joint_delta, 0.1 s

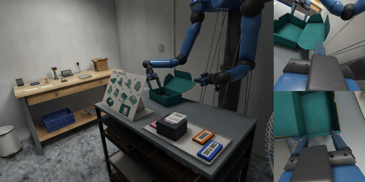R joints 17 16 79 32 -105 -104, 508 -224 84, -3 54 -84, 100 5 0, 81. L joints 12 -13 106 75 -104 -72, 337 61 172, -3 -96 -27, -95 -6 31, 0. Torso joints 830. Base. Camera 1144 865 500, -37 -87 -33, -90 42 -9

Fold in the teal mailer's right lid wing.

R495500482488515497501 L534504494462511337500 T499 B500500500
